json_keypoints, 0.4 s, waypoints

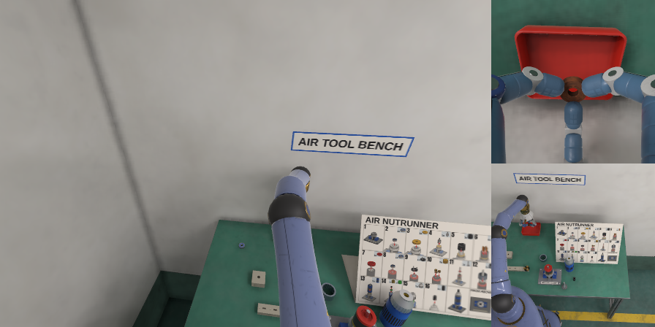R 617 -259 88, -1 0 -100, 79 61 0, 20, tips 0 -18 132, 15 9 132, -16 9 132. Base. Camera 28 126 789, 83 -25 -51, -28 -96 0
{"arm": {"points": [617.8, -259.9, 207.5, 601.3, -271.5, 87.6, 632.8, -247.2, 87.5], "thumb": [0.0, -17.8, 131.9], "index": [15.3, 8.9, 131.7], "middle": [-15.5, 9.4, 131.9]}, "base": [0.0, 0.0, 0.000]}

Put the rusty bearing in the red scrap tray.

{"arm": {"points": [615.6, -261.5, 189.8, 605.2, -268.9, 69.8, 625.6, -253.9, 69.8], "thumb": [0.0, -10.8, 127.1], "index": [6.3, 3.8, 125.7], "middle": [-6.0, 3.3, 125.2]}, "base": [0.0, 0.1, 0.000]}
